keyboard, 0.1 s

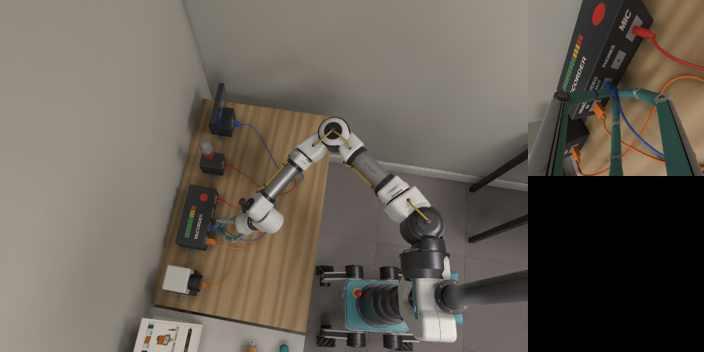R -231 1571 321, -69 72 5, 71 68 -17, 14, tips 0 -17 199, 10 6 199, -10 6 200. Camera 1619, -3 95 32, 100 4 0

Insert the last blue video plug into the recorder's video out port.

> d5 r4 s1 z34 thumb 0 -6 0 index 5 3 0 middle -4 3 0
